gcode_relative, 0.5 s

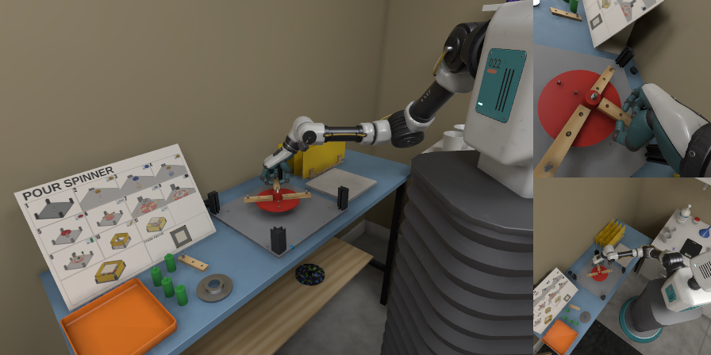R 448 -444 72, -1 1 -100, 100 7 0, 9, tips 18 30 107, 18 63 108, 6 45 63, -10 43 56, -22 42 51. Base. Camera 440 526 573, 4 -90 -44, -100 -2 -5

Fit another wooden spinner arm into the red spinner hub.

G91 G1 X5.2 Y0.4 Z-1.6 A1.2 B1.3 C3.2 S0.0
